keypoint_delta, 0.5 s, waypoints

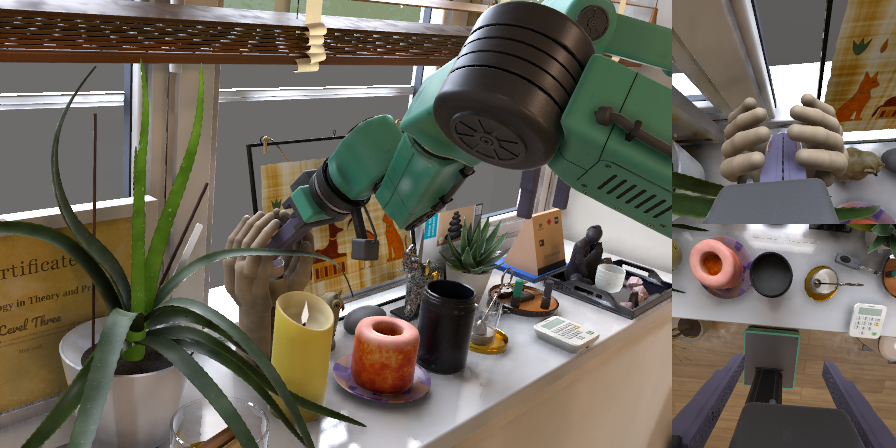R 293 231 890, 0 100 0, 71 0 71, 80. L -50 327 876, -49 73 47, 69 0 72, 0. Camera 497, 3 30 95, 99 -10 0

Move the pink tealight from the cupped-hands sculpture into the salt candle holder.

R499500501500501499500501499 L501501498503501504497501497
